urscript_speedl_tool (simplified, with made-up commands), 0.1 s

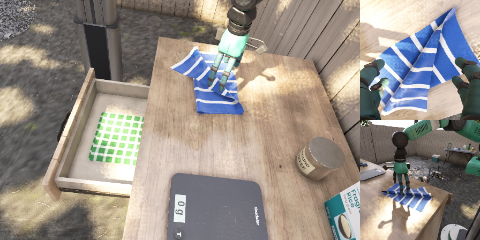R 210 504 593, 4 100 0, -48 1 -88, 117, tips 18 -66 147, 18 66 147, -18 66 147, -18 -66 147. Camera 863, 11 78 61, 99 -14 0

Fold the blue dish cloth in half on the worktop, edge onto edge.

speedl(in_tool([-0.031, -0.020, 0.035, 0.02, -0.07, -0.49]), a=5)
rq_move(20)
set_thumb([0.000, 0.000, 0.000])
set_index([0.000, 0.000, 0.000])
set_middle([0.000, 0.000, 0.000])
set_ring([0.000, 0.000, 0.000])
